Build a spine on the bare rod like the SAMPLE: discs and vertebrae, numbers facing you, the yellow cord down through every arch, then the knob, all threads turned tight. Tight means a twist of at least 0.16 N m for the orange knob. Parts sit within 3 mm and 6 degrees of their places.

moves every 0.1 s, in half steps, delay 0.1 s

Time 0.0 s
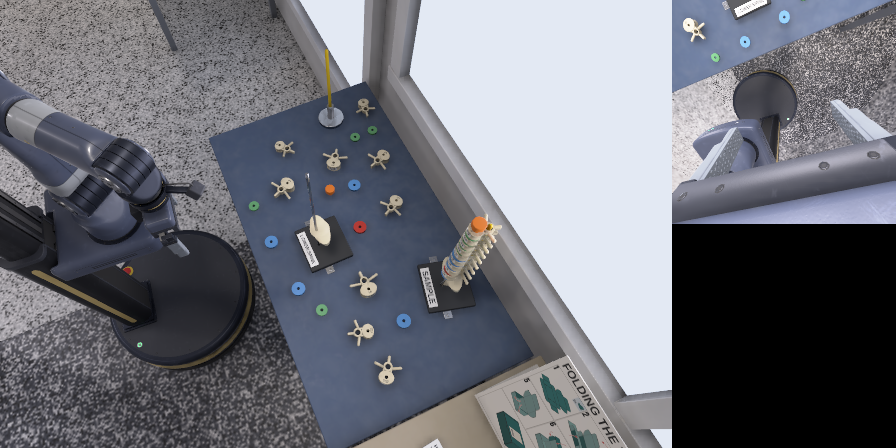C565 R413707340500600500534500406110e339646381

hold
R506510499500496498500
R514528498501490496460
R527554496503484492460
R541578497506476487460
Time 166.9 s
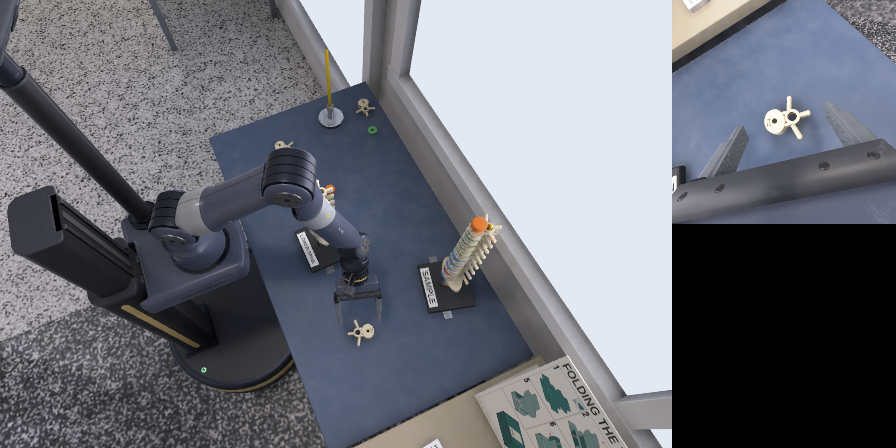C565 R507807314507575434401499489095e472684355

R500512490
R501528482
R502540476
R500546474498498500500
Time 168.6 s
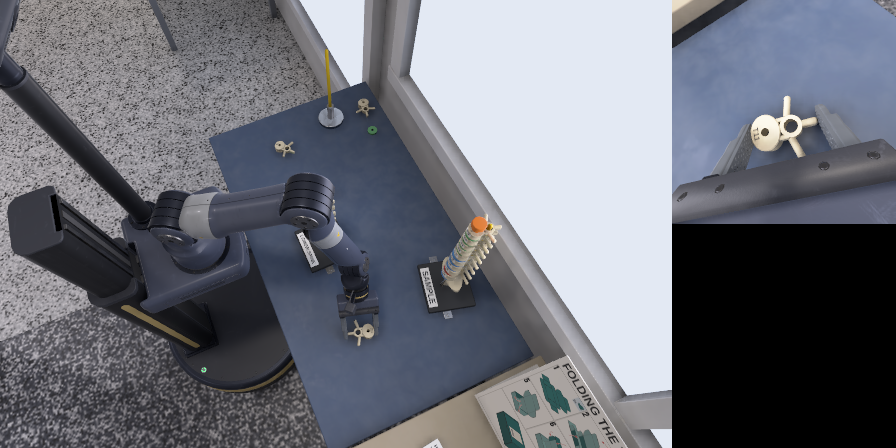C565 R507822308508574434401500488075e480697350

R498498500500500500490
R498498500500500500490
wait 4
R500480502502496500500
R499456506504492501500
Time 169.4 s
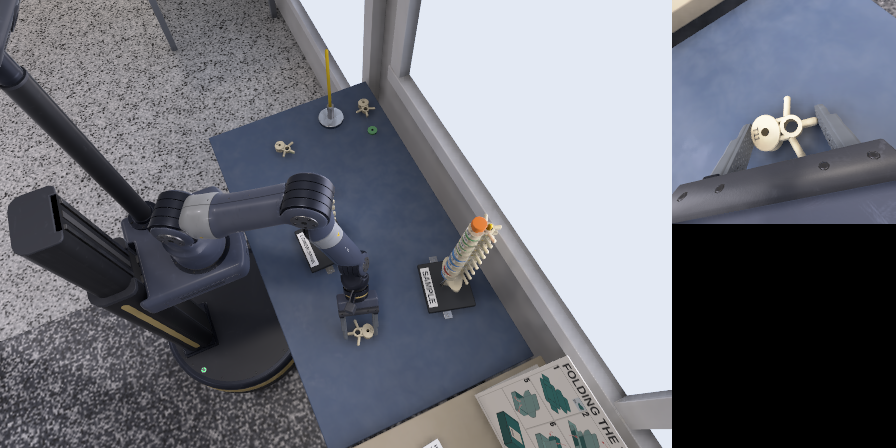C565 R507822308508574434401500488074e480697350

R497428516508484501500
R496408528510472502500
R496398538513462504500
R495398544515456507500
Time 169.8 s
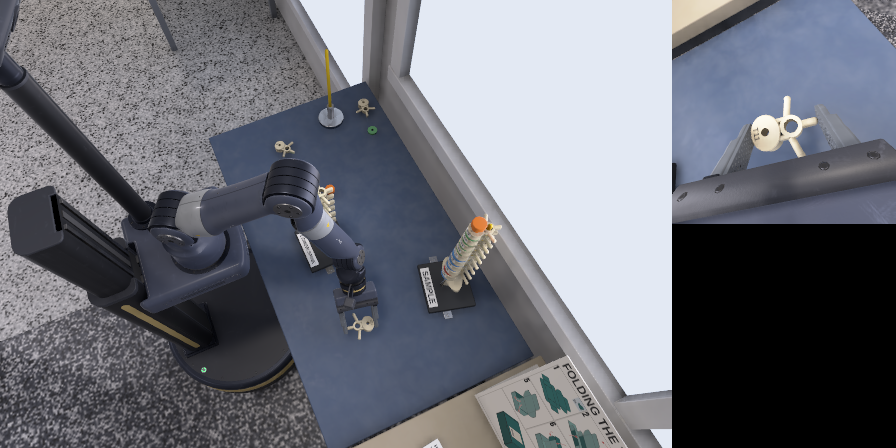C565 R507809311515578439403500475074e471683351

R493402545515452507500
R492404547515448507500
R493410545511448508500
R493420541507452507500
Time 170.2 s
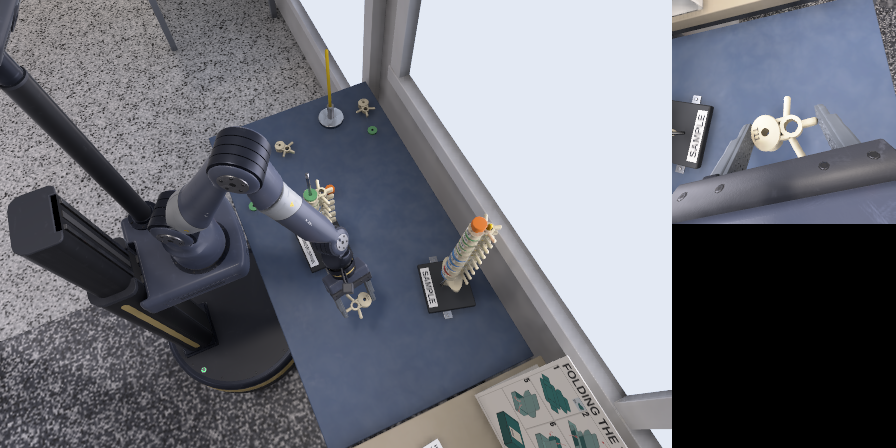C565 R506787321530585456418500443074e450662353

R492428539507454505500
R490430539505452505500
R490432539503452505500
R489432541502452502500
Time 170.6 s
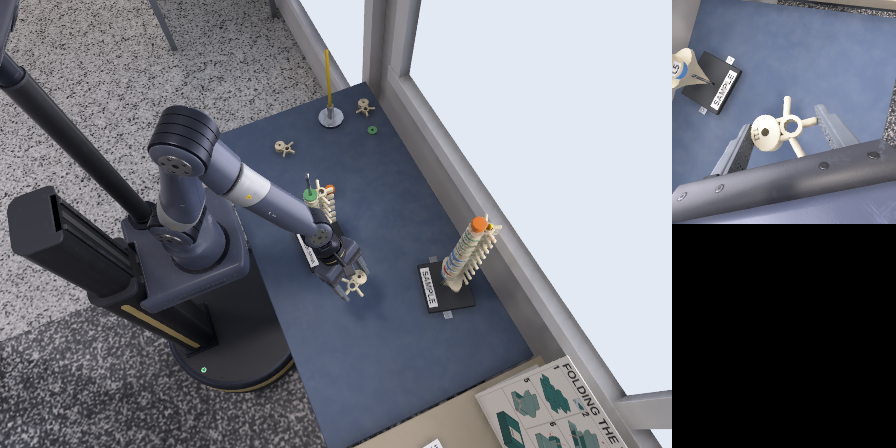C565 R504771330540588473443500418074e430652355

R487432540502448502500
R487432540500444500500
R487430542500440498500
R483428544500436498500
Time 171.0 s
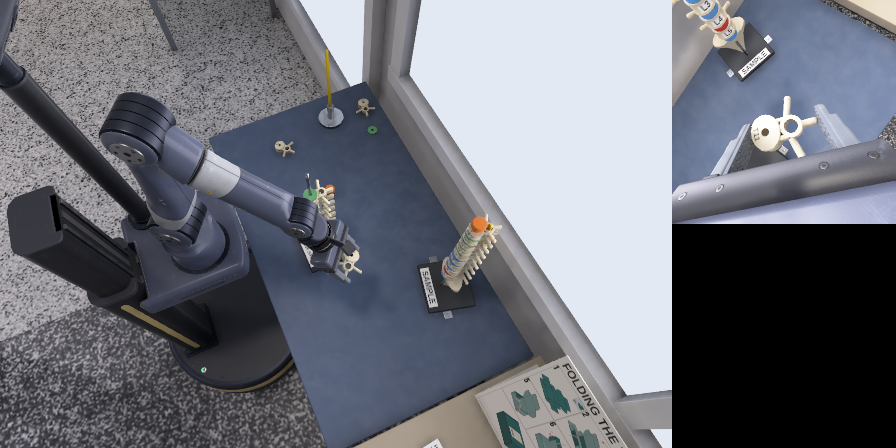C565 R501756339546588489478500402074e413647358

R483430542501434496500
R483432542501434496500
R483436542503434496500
R481438540503434494500
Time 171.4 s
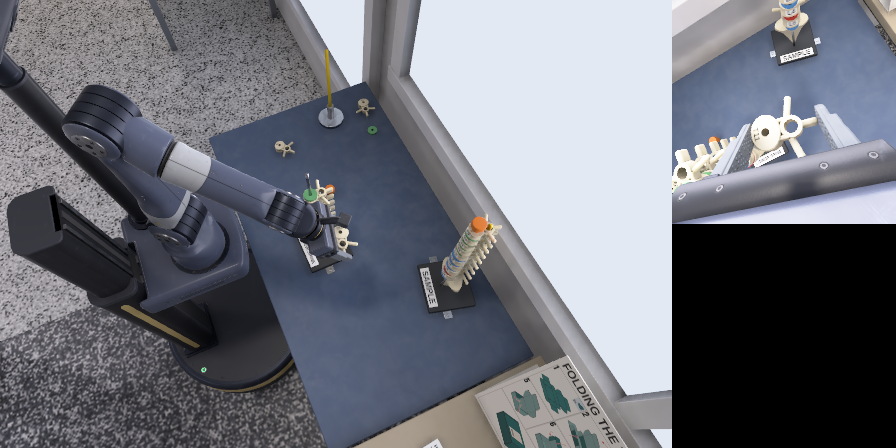C565 R497741348548587512525500403074e400646361

R482442538503434494500
R482446538505434495500
R481448540507434495500
R479452539507436497500
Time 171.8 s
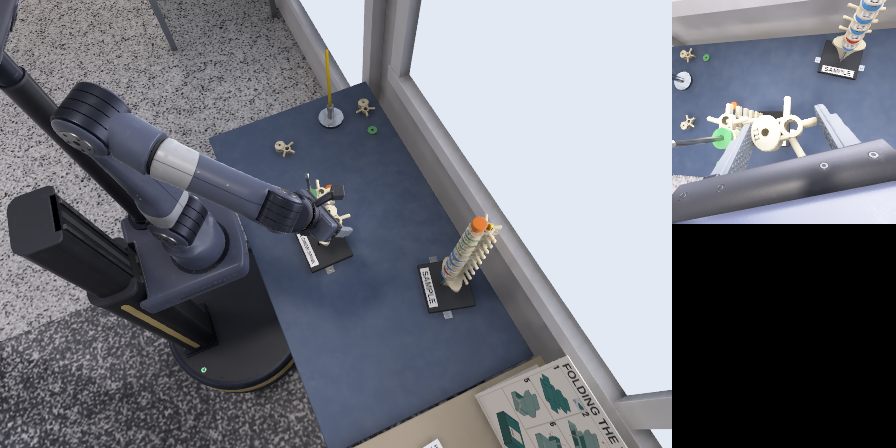C565 R493728356540584536568500426074e396646362

R479456541507436497500
R479460543509436497500
R481462543509436497500
R478464545510436500500
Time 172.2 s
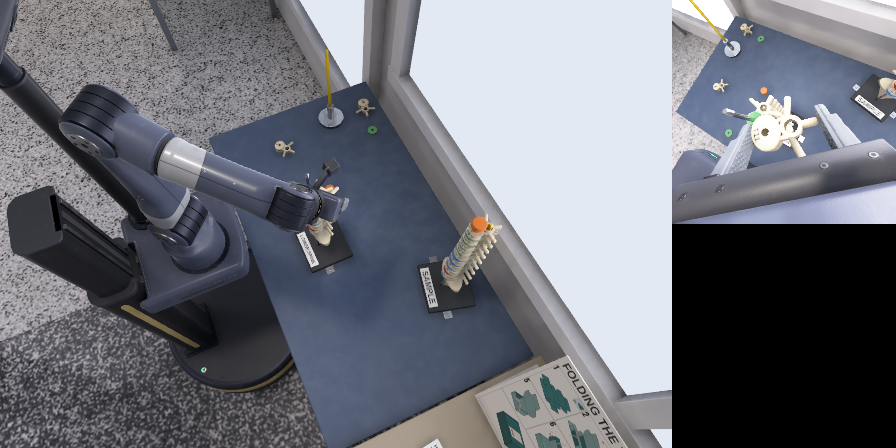C565 R489718365520581555594500466074e401646360

R478468545510436502500
R478472545510436502500
R481480543508444501500
R484488536508456501500
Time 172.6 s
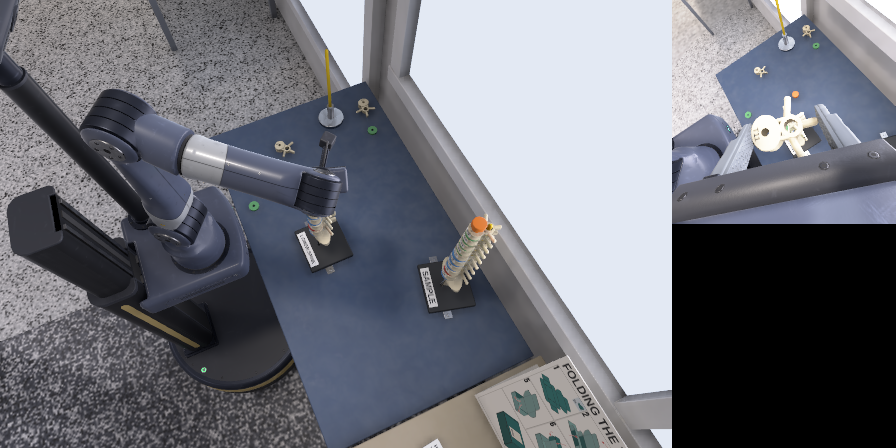C565 R484711375491577564599500514074e409646358

R488498524506470501500
R492504513504480501500
R495502505
hold
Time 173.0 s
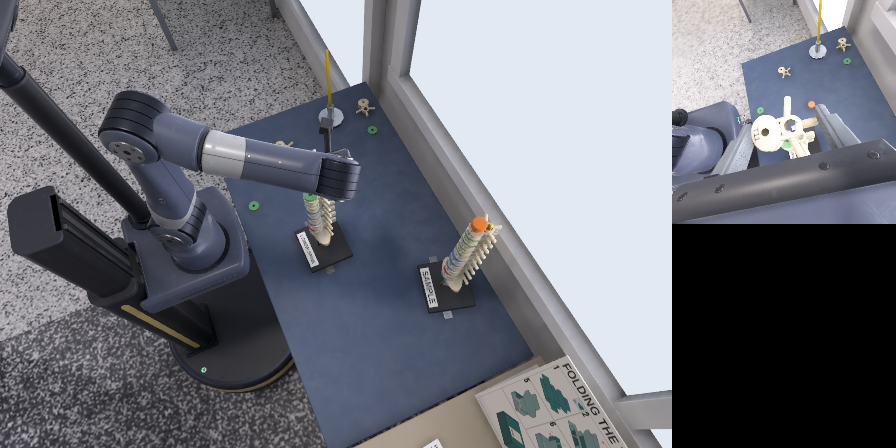C565 R481710381474574562592500538074e415647358

R500500500
hold
hold
R500510500500500502500
R498520500
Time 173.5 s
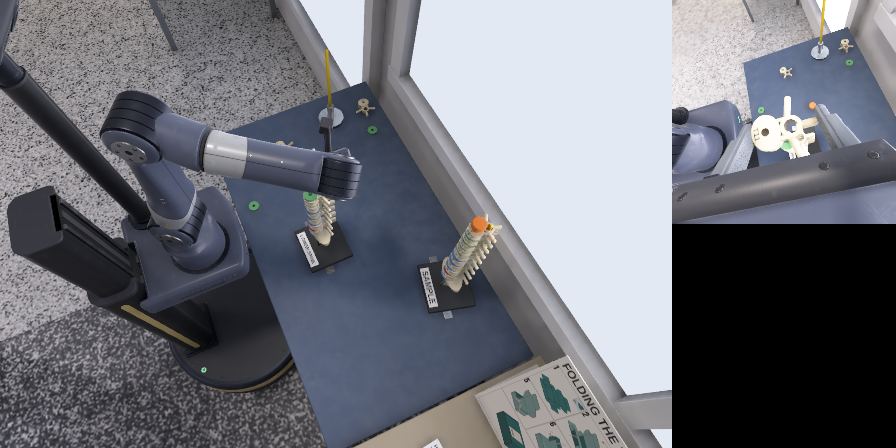C565 R481710381474574562592500539074e415647358

R498522500
R498524500
R500536500
R500550500
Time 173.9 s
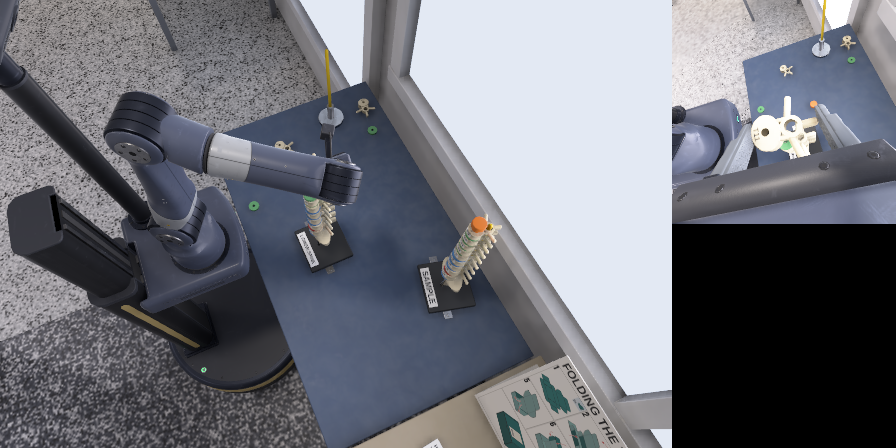C565 R481716381473574562592501539074e417647358

R500562500
R500568498
R498566498
R498554498
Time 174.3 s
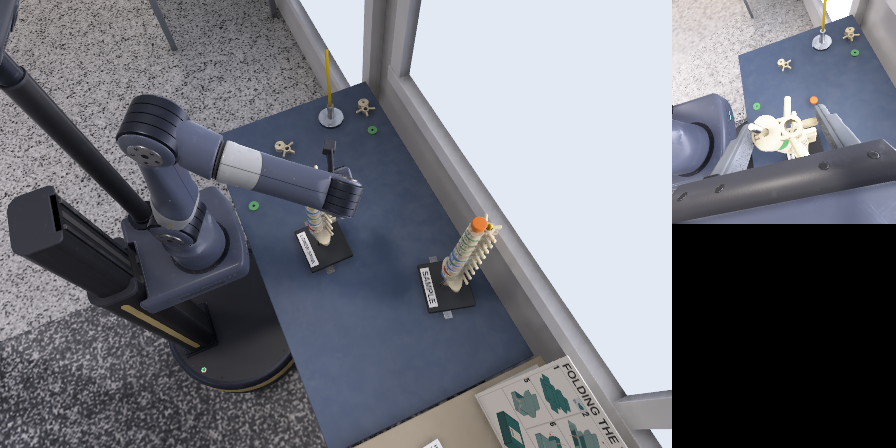C565 R481729382473574562592501539074e421649357

R500538500
R500526500
R498512500
hold
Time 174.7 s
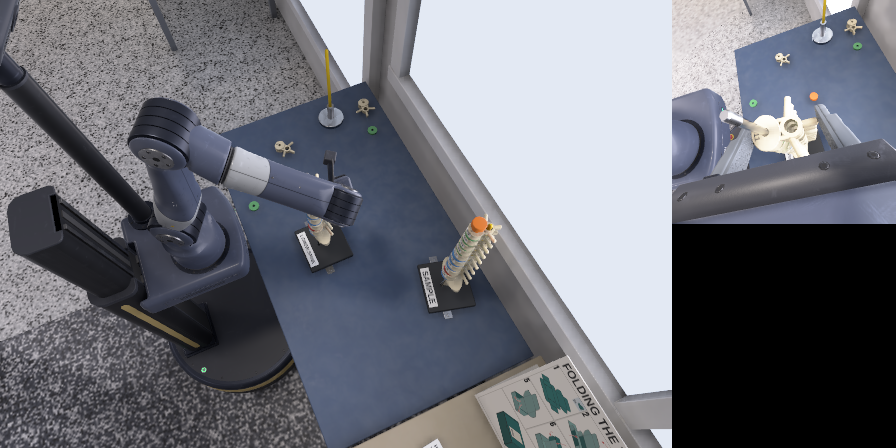C565 R481737382473574562592501539074e425650356

hold
hold
R500500500500500500515
R500496498
R504482490
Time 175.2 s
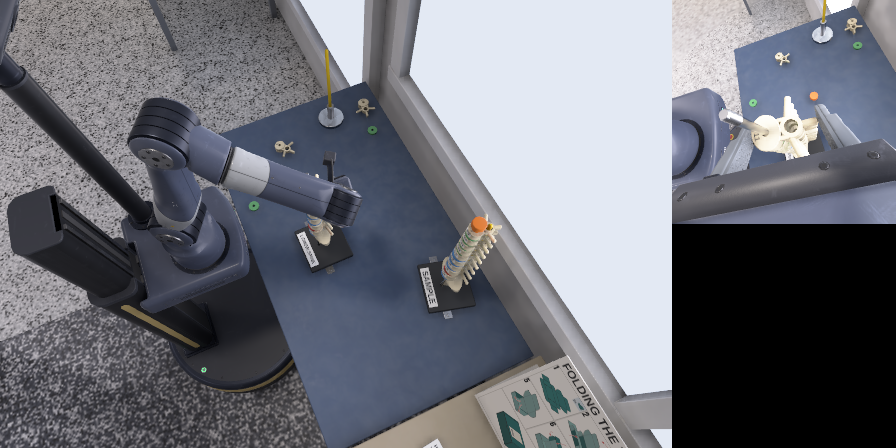C565 R481737381473574562592501539076e425650356

R511466482
R538456478
R568456483500498500464
R590474505
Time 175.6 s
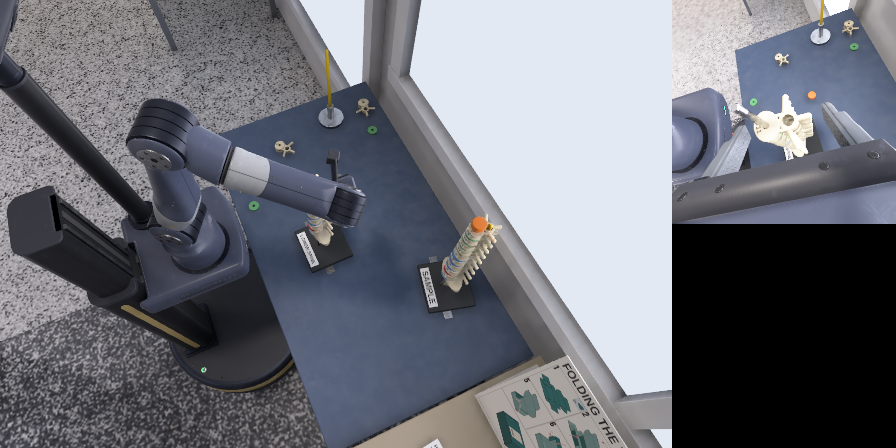C565 R485731378474574562592501539089e426650356

R596498532500500500500
R590520557500504500500
R578532571500506498500
R561542583500508498500
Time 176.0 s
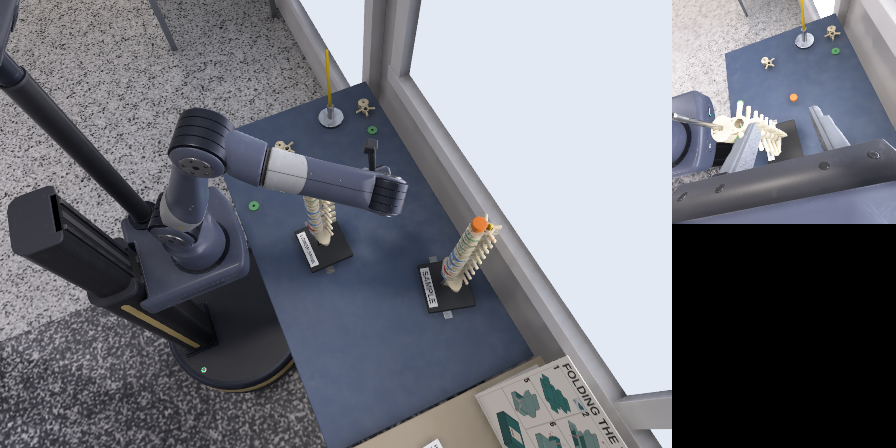C565 R504730384473574561592501539057e441656356

R548550591500510498500
R536556593500512498500
R526560591500512500500
R520564590500512500500
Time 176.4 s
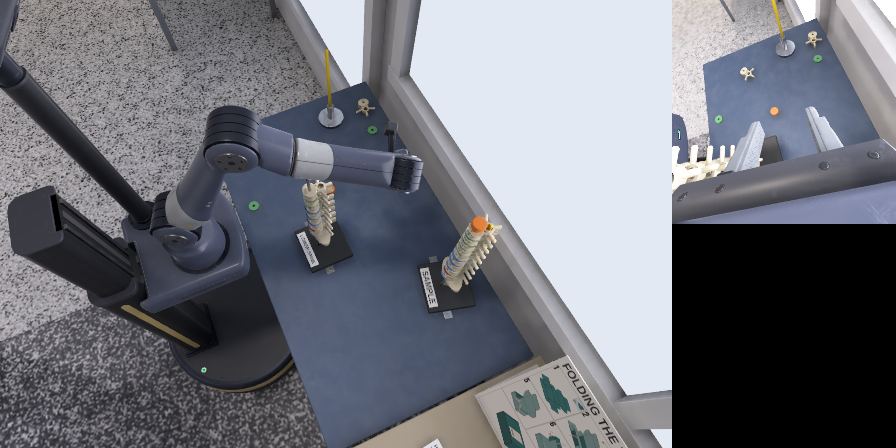C565 R515740403477574563594501533053e451662363

R516568590500512498500
R512570589502512498500
R510572589500512498500
R508572586500512500500
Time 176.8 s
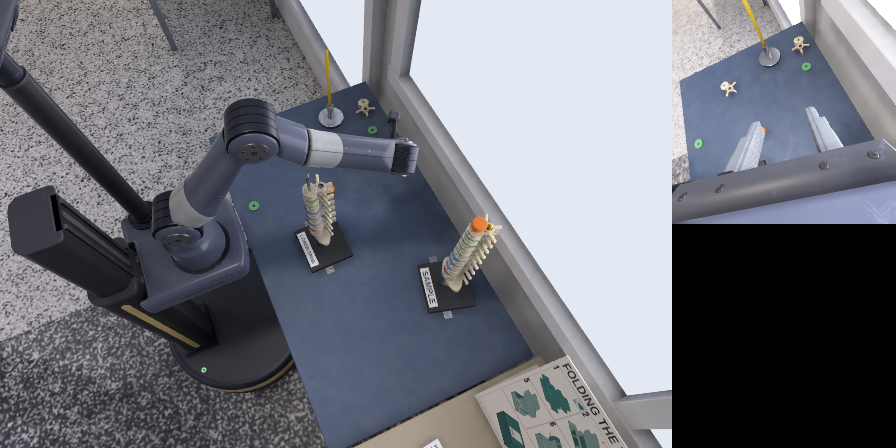C565 R519754422483574565597501525053e457668371

R507570584500512500500
R504572586500512498500
R504572586500510498500
R504574586500510500500
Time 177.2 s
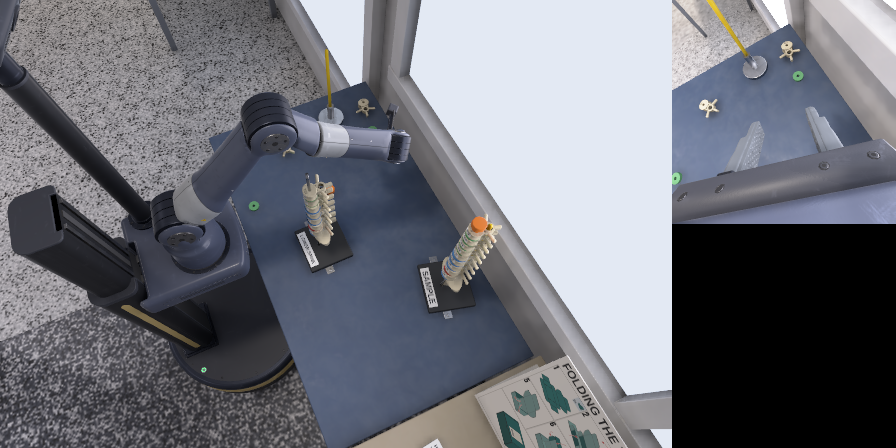C565 R521770441488574566599501517053e463675381

R503574584500512500500
R503574584500512498500
R503574584500512498500
R503574584500512500500
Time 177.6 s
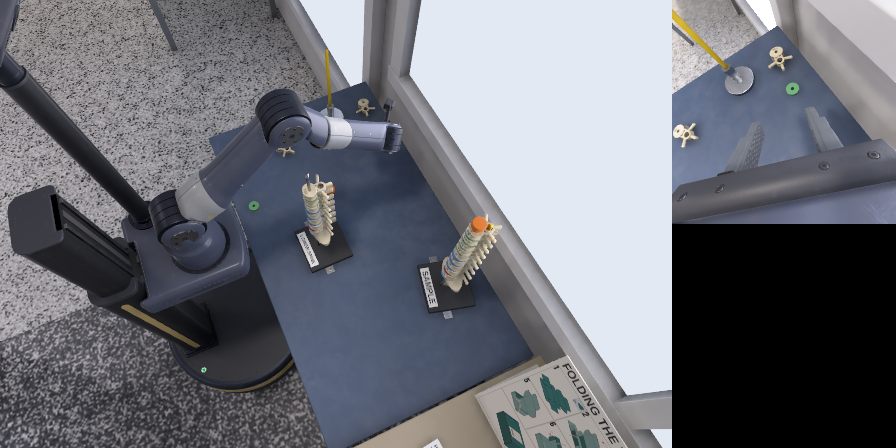C565 R522786459493575566600501510053e468687393

R501574581500512498500
R501568571502510498500
R501560559502508500500
R501544541
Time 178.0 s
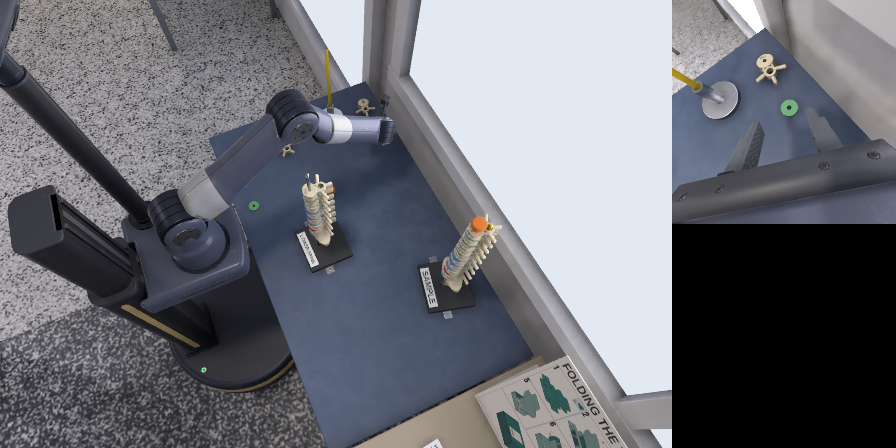C565 R522802476498575567600501502053e470700404

R500530524500504498500
R499514508500502498500
hold
hold
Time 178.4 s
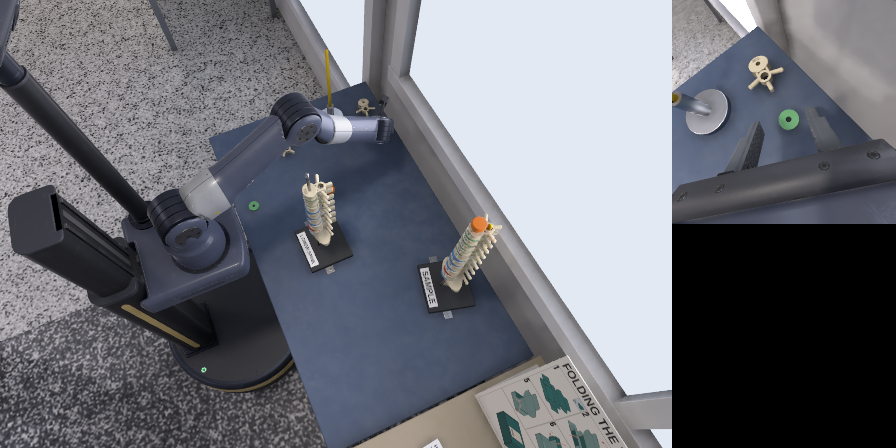C565 R522809483500574567600501499053e471708408

hold
R500498500
R499506504
R498518510
R499530516
R498540522
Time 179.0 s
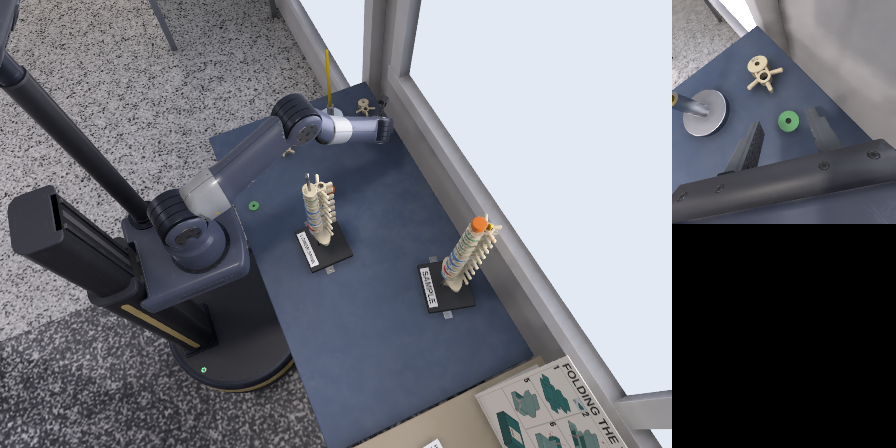C565 R522811484500574567600501499053e471710409

R499544520
R500540514
R499530506
R500520502
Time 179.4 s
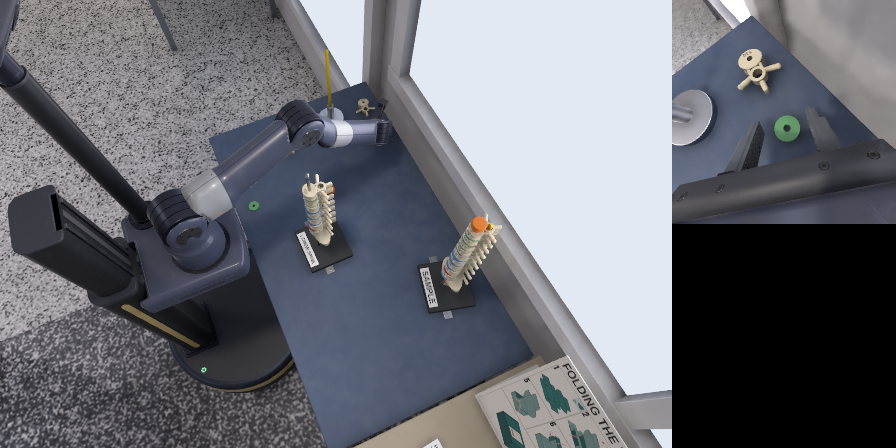C565 R523820488500575567600501499053e472719412

R500512500
R500504500
R498500498
hold
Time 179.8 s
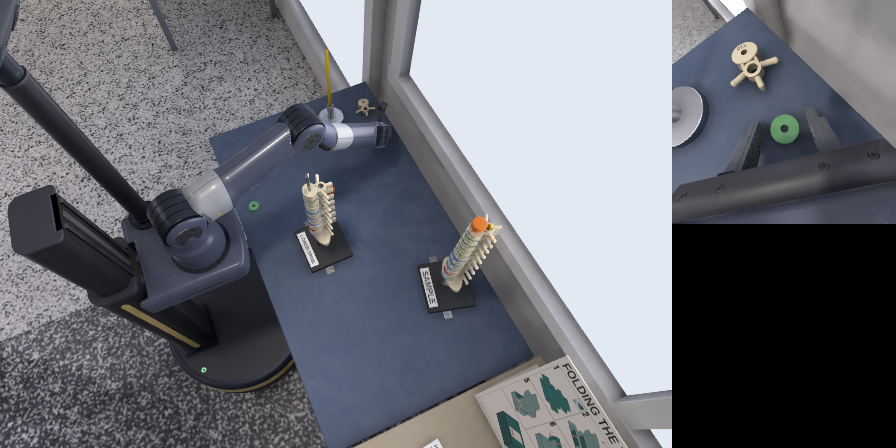C565 R523823489500574567600500499053e472722413

R498498498500500500460
R498498498500500500460
R498498498500500500460
R498498498500500500461
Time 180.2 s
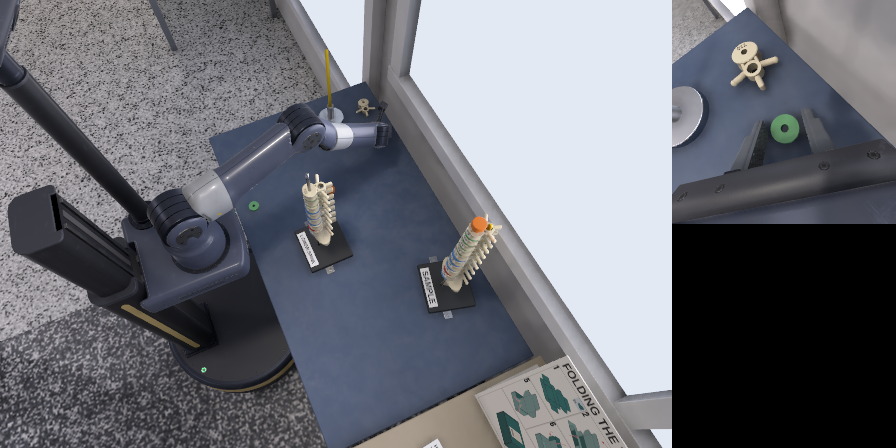C565 R523823489500574567600500499039e472722413

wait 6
R498498498
hold
hold
hold
R497478495
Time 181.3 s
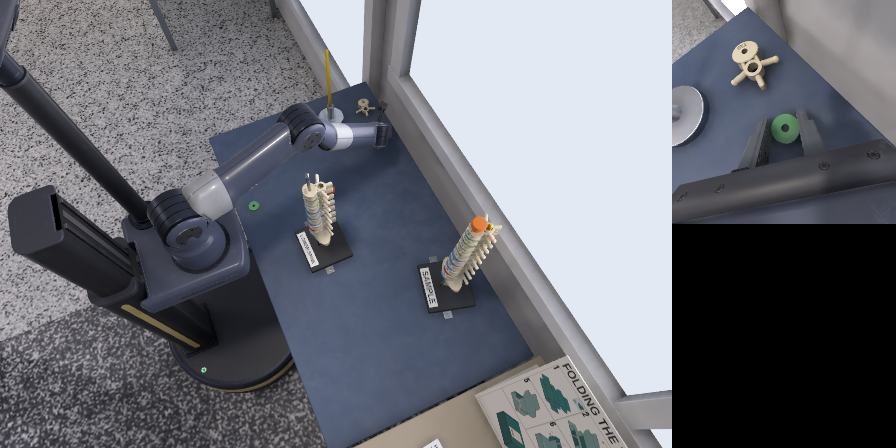C565 R522823489500574567600500499033e472722413

R494456489500502500500
R485430477500504500500
R477416464498506500500
R469410452496508499500
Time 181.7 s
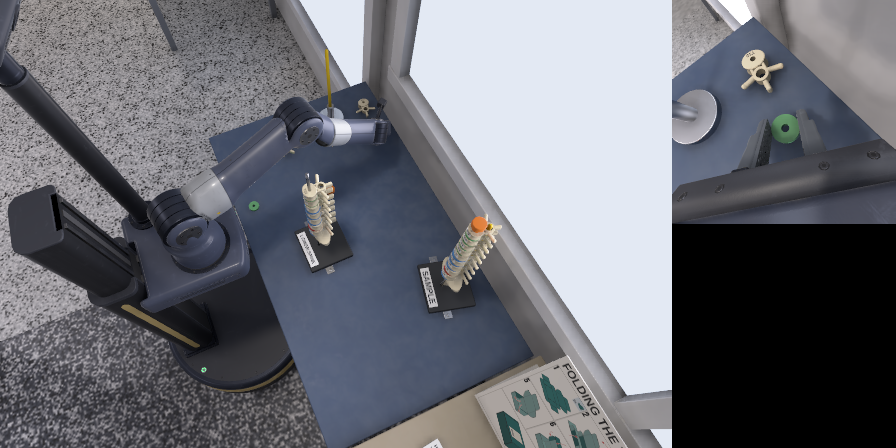C565 R521815486501574567600500498033e470712411

R465412444496510501500
R461416439498510502500
R461418439498510502500
R460418437498510502500
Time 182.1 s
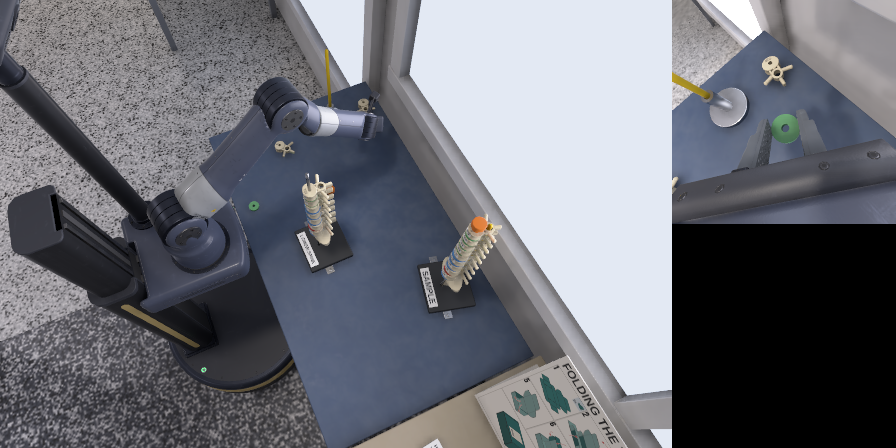C565 R514797475506576565600500491033e463690404

R458420436498510500500
R458420434498510500500
R460420433498510502500
R460420433500510502500
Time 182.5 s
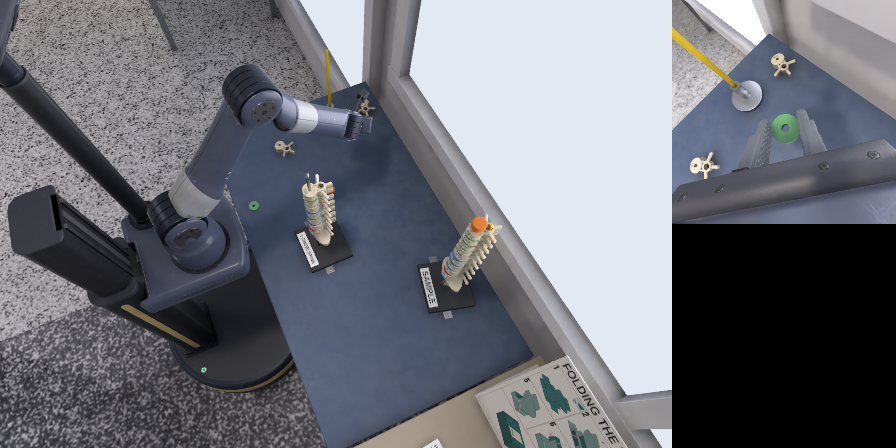C565 R506779462511577563599500483033e452671394

R460422435500510500500
R461422431500510500500
R461424431500510500500
R463424429500510500500
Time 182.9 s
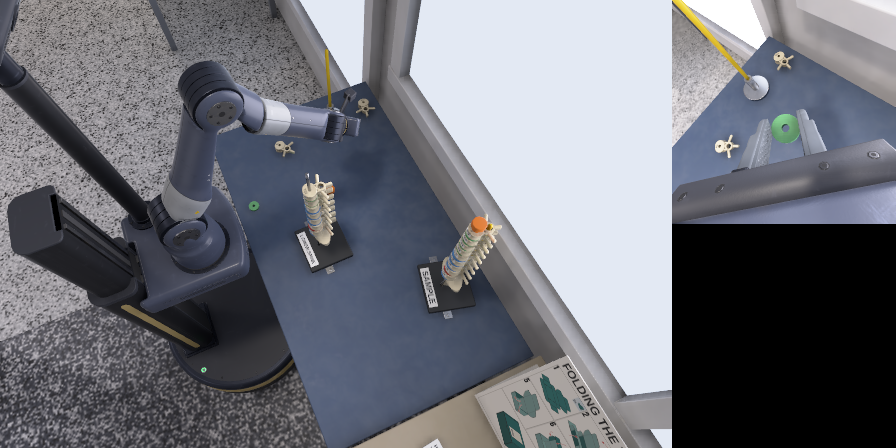C565 R497763448516577562597500475033e437657382

R463426429500508500500
R466424426502508500500
R469426426502506500500
R472428424500506500500
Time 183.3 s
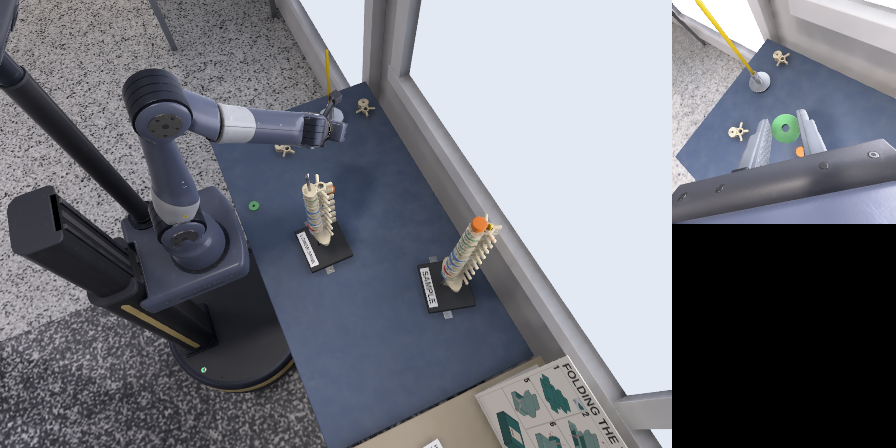C565 R490746432521576562595500469033e418648369

R472428421500506500500
R475432419
R477432415502502500500
R482436412
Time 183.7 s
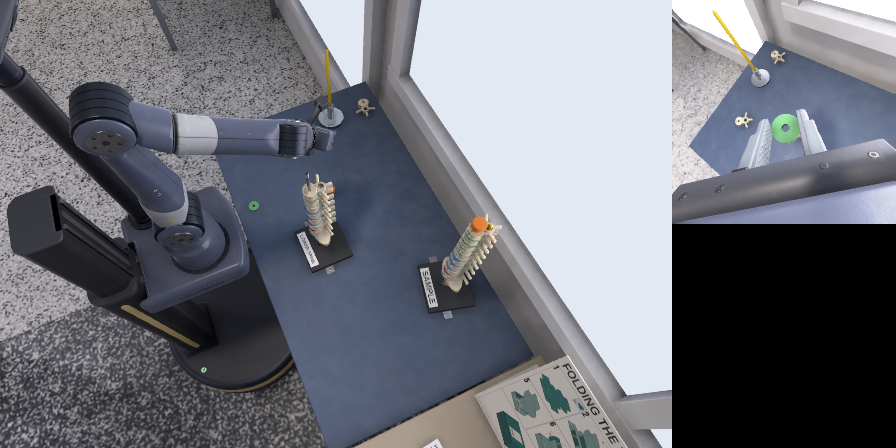C565 R484731415523575562594500465033e399646361

R482436410
R485440408
R486446409
R489456415
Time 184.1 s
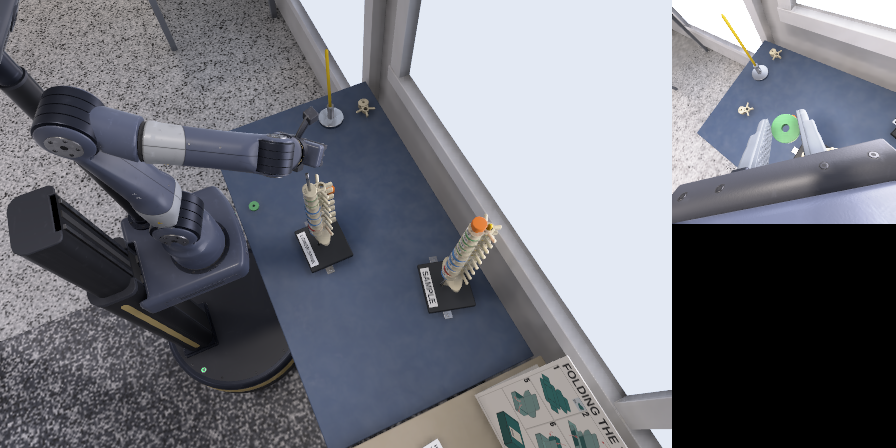C565 R480718396524575562593500464033e386646361

R490466427500498500500
R493484446
R498498465
R501502482
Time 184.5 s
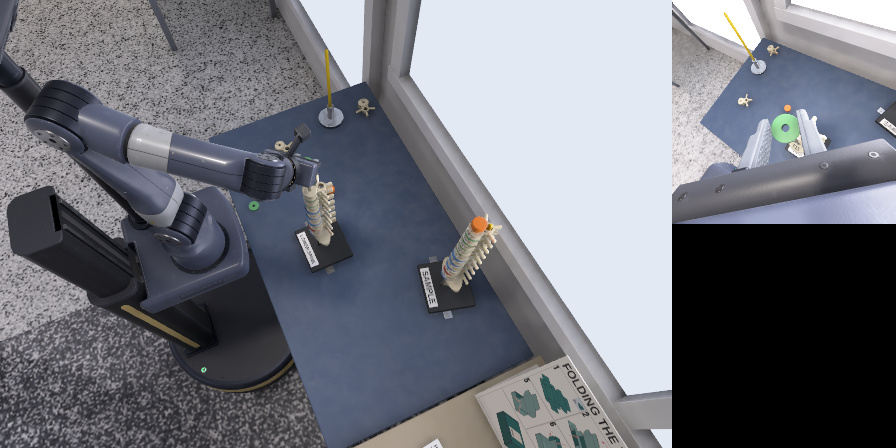C565 R477711381524574563594500465033e384647365

hold
hold
R500500498
hold
R500510498502500500500
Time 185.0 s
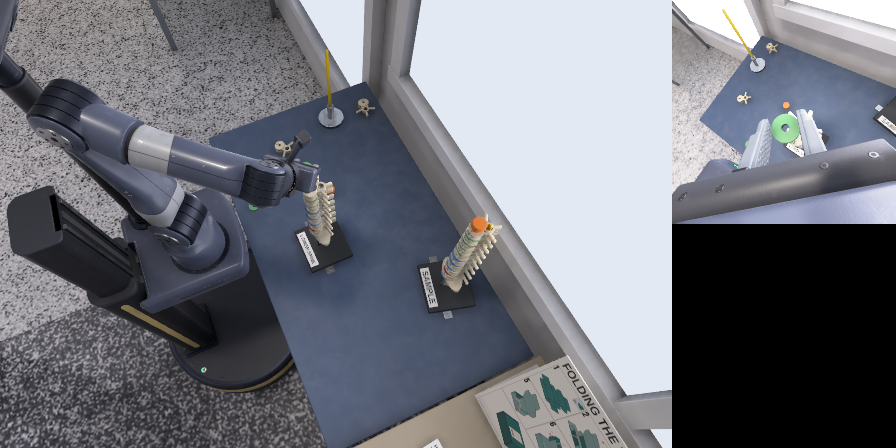C565 R478711379523575562594500465033e385647365

R500520500
R502524500
R502526498
R500542498
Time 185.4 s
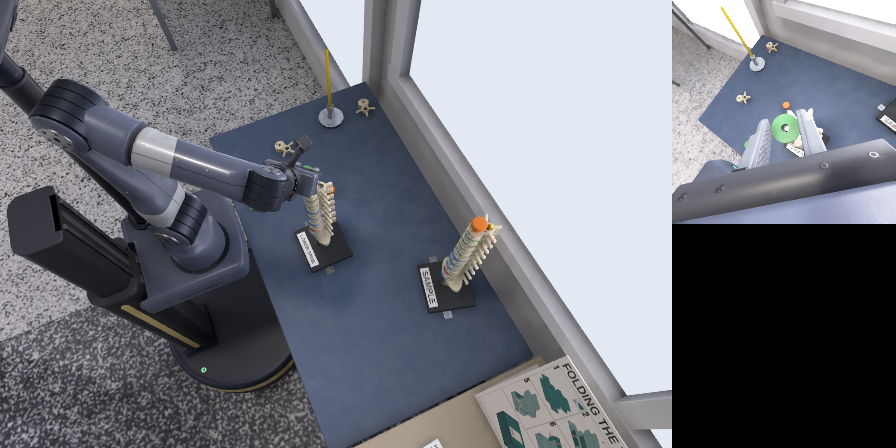C565 R478715379523574563594500465033e386647364

R500558500
R500562500
R500560498
R500544498
